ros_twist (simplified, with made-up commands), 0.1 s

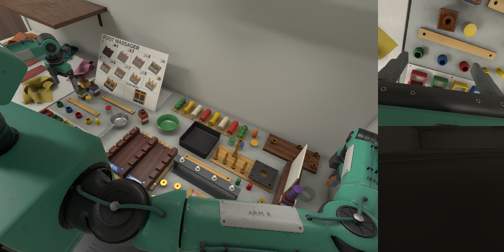R 541 -769 121, 0 -10 -100, -100 -2 0, 22. L 534 456 128, 0 0 -100, 0 -100 0, 110. Base. Camera -32 -397 780, 65 23 -73, 39 -92 6

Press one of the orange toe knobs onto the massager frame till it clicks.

right_twist: {linear: {x: 0.004, y: 0.019, z: 0.270}, angular: {x: 0.00, y: 0.00, z: 0.00}}
right_gripper: {position: 0.000}
left_twist: {linear: {x: 0.000, y: 0.000, z: 0.000}, angular: {x: 0.00, y: 0.00, z: 0.00}}
left_gripper: {position: 0.110}
cmd_vel: {linear: {x: 0.000, y: 0.000}, angular: {z: 0.00}}
